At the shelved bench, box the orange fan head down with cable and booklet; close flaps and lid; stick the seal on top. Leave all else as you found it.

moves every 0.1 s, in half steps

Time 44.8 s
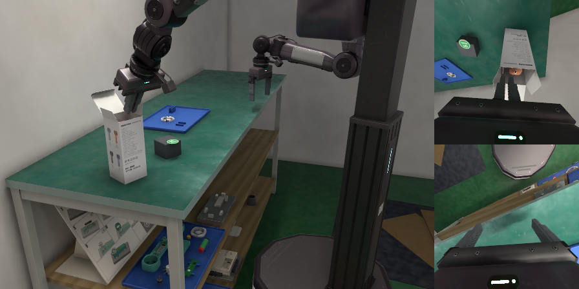C522 R541607639500600500439500421110e614563590 L440571483461585536432500427006e530474438

L507444544496506498500
L507476580494512496540
L506506600494516494540
L507524602492516495540
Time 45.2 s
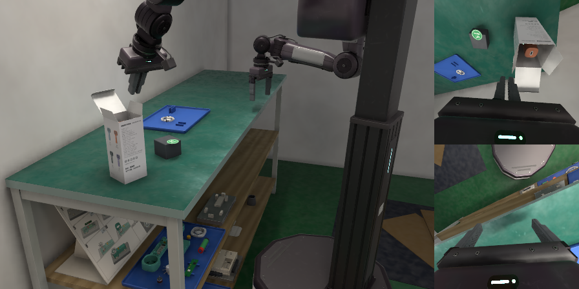C522 R542606639500600500439500421110e614563590 L441564495465587535428499431006e525474439

L511530602492516497540
L513528601492516497540
L513526601492514497533
L511528602494514496500
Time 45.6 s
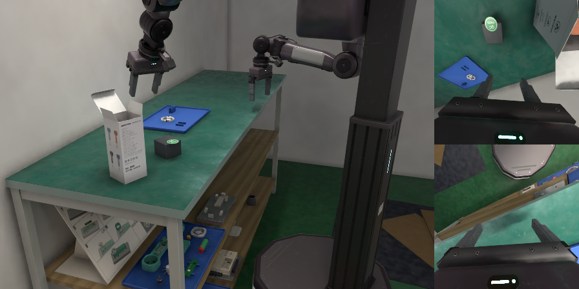C522 R541606639500600500439500421110e614563590 L443572521473590533419497441067e509482445

L509528602494516494500
L509528602492516495500
L509528602492516497500
L511528602492516497500e431546583
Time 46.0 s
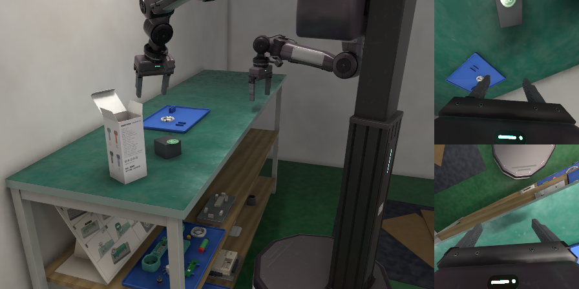C522 R541607639500600500439500421110e615563590 L445579543481593531412498452072e493495459

L511528602492514497500
L509526602492514497500
L510528600492516497500
L510528600494516496500
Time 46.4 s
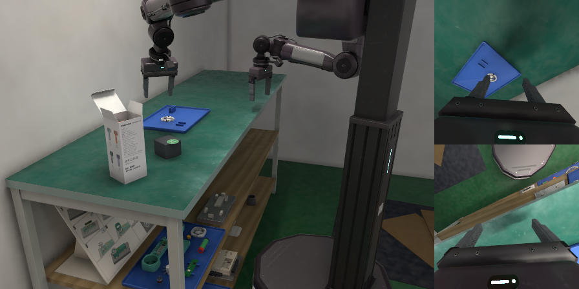C522 R541607639500600500439500421110e615563590 L447585566487595527407498463072e481503479

L511528602494516494500
L510528600492514497500
L510536596492514497500
L509546586494514496500
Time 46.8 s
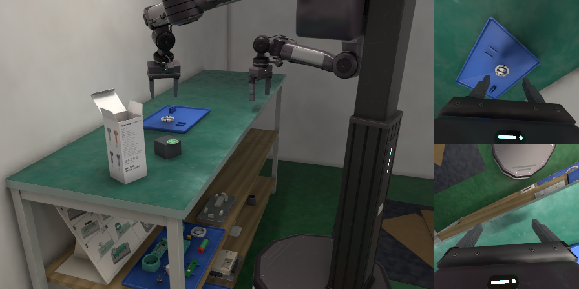C522 R541607639500600500439500421110e615563590 L448593588494597522404500474072e476509504

L506558562496510498500
L504566534e510522561
L505556512500502500500
L502534502
